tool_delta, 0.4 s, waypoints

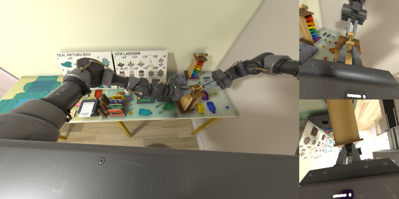R 332 474 388, -84 50 -21, 24 0 -97, 17. L 230 472 364, 93 28 22, 23 0 -97, 17. Base. Camera 710, 0 85 53, 100 0 0

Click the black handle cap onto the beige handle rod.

R501500501500500500483 L501500503500500500483 B500500500
